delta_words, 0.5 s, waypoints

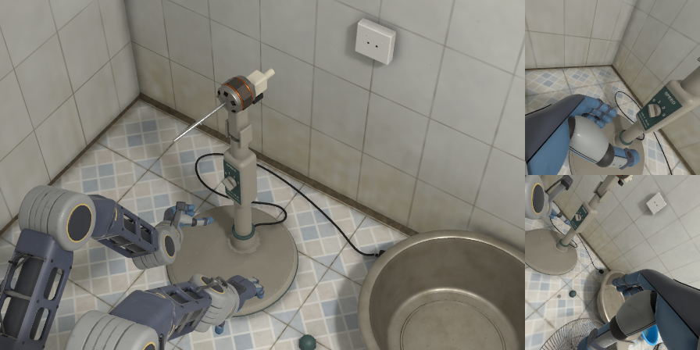R -67 1438 813, 0 100 0, 55 0 83, 81, tips 13 -10 103, 18 89 104, 3 90 105, -11 90 102. L -158 1588 1136, 76 46 46, 63 -37 -68, 55, tips 13 -6 105, 18 -74 105, 3 -74 105, -10 -74 102. Camera 1950, -1 79 62, 100 1 0

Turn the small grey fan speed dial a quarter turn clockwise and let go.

R right 0 L left 2 down 24 away 40 tipnear 6 ccw 16 tipright 30 open 1t500500500i500500500m500500500r500500500
